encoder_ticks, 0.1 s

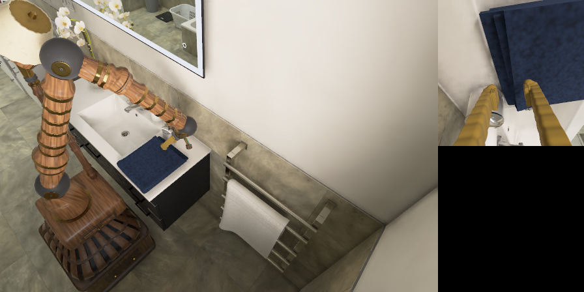R joints -58 22 121 33 61 36, 199 578 899, -56 0 -83, -1 -100 0, 50. Camera 1041 39 2038, -42 49 -77, 74 68 3
1385,2295,3420,2423,2748,2462,50

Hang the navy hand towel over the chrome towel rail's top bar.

1387,2295,3425,2423,2744,2458,50
